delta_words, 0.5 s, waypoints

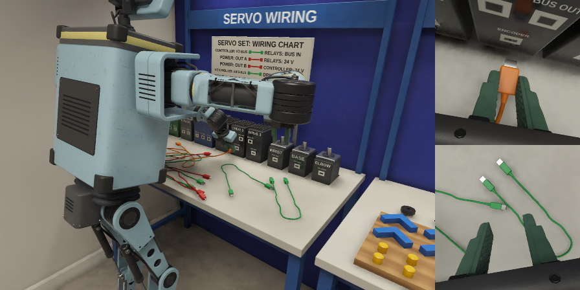R 241 344 1018, 16 95 26, 85 1 -53, 36. L 78 508 1348, 35 83 44, 77 0 -63, 20. Base. Camera 566, 1 34 94, 100 -2 0

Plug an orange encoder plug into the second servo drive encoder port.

R right 0 L down 2 away 5 tipaway 0 close 20 B500500500
